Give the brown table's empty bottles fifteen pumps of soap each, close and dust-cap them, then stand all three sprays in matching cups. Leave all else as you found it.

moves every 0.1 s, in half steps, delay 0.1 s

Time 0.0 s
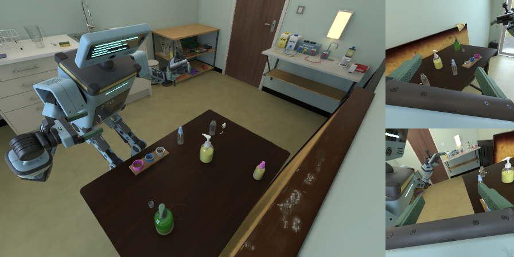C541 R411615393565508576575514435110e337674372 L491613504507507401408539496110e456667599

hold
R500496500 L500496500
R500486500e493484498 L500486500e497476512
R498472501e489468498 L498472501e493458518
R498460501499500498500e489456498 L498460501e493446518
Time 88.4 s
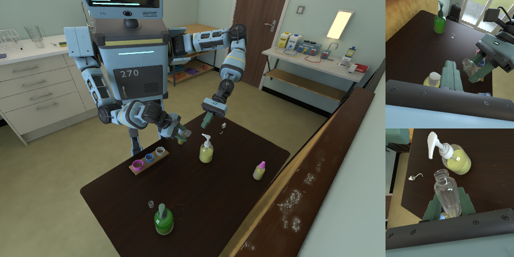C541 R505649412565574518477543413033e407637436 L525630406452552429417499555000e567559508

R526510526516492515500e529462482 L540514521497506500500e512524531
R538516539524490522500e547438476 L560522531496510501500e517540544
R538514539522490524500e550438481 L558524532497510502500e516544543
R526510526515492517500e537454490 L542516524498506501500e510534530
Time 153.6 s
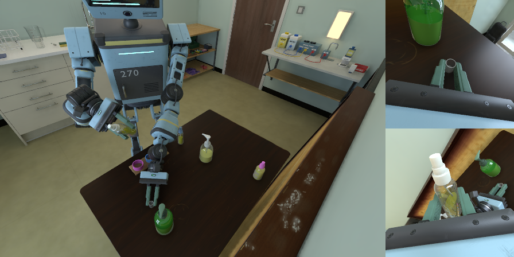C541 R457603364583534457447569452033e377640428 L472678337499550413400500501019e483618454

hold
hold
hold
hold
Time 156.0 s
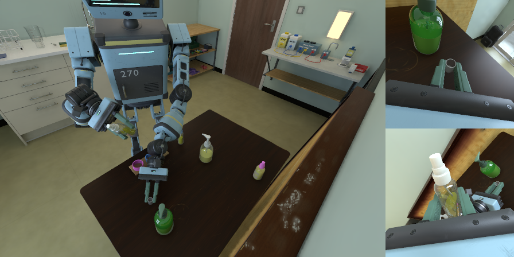C541 R457601362583533455446569452033e378639426 L473666336496551414401489499019e498618454

R492466466498504497500 L503388488506490555500
R492460461498506497500 L505386486508488566500
R492458461496508495500 L504382485511488569500
R490464470496508495500 L499382488514488567500
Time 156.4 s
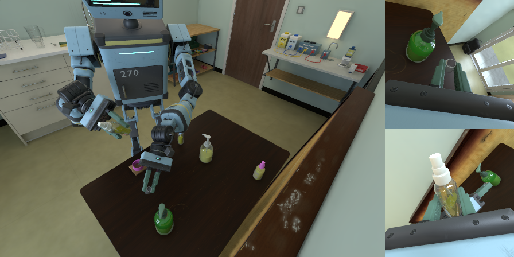C541 R455593354582530451446570453033e379633421 L474641333480550416417446488019e508610453

R490476493496506498500 L490382493516488563500
R490490517496506498500 L477384499515490558500
R491508546498506497500 L465386506516490553500e503460488
R492520567498504497500 L458388511516492550500e498456487
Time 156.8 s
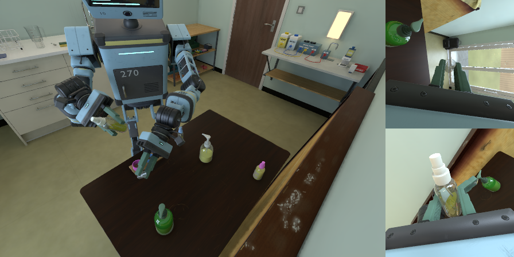C541 R453590357580527447446570454033e379636423 L469615333465547419449418474019e510602451

R492528580498502497500e493552555 L452388513519494546500e488456487
R491530583499502498500 L451390514520494545500
R494534576499504498500 L451404514523492545500
R497530564498504497500 L452412515525492548500
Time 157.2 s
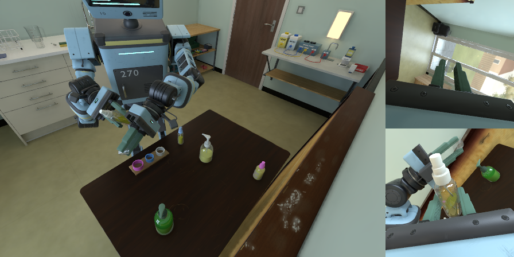C541 R451597374579525444446570454033e377647435 L459592336453544424482411459019e506592447

R502528533499504498500 L455440520533492555500
R507526502499504498500 L459466522541492564500
R513524471498504497500 L464496521548492569500
R518524447498504497500 L466516525556492573500
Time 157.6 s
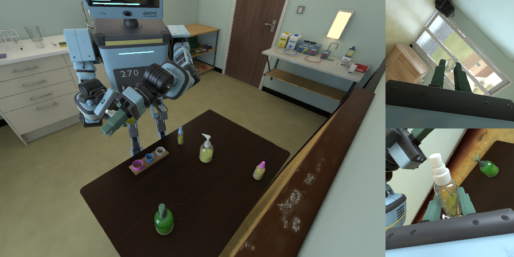C541 R453603376578522441446571455033e376651441 L450583340438540433525429434019e502590446

R519522437498504497500 L466526528561494574500
R516518437498506497500 L468526528562496569500
R515516442 L472522526559498561500
R513514453497504500500 L476518522551500550500
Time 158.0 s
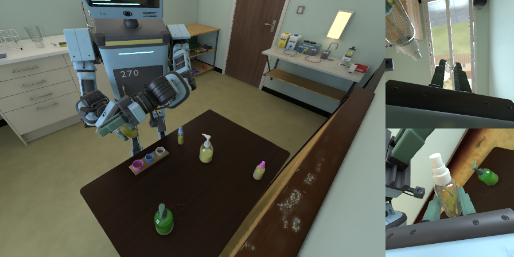C541 R456607363576520439446571456033e379649439 L442589346421531446552485416019e498598447

R510510466 L483514515538500535500
R506508481499502498500 L490508510523500521500
R503504490 L495502506513500511500
R500502497 L498502501
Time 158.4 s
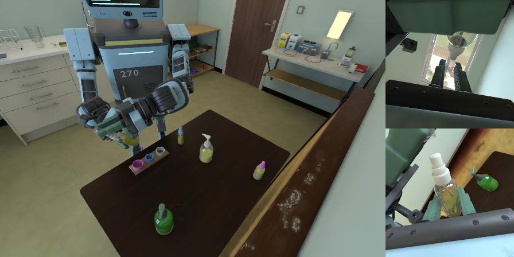C541 R458609357575519437445571456033e380648438 L440591349416525452552513416019e496601448

hold
hold
hold
hold
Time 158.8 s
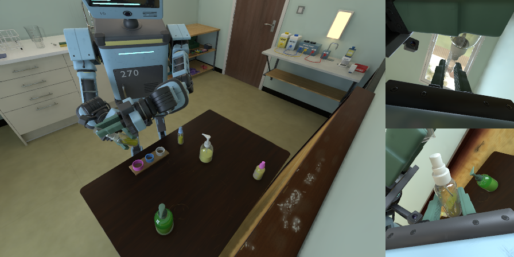C541 R458609357575519437445571456033e380648438 L440591349416526452552513416019e496600447

hold
hold
hold
hold
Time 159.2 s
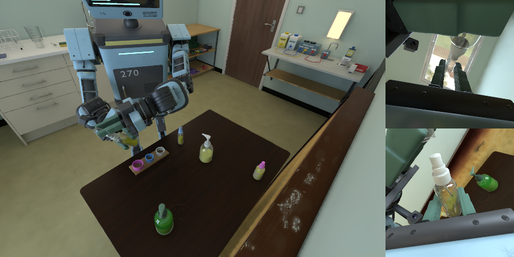C541 R458609357575519437445571456033e380648438 L440591349416526452552513416019e496600447

hold
hold
hold
hold
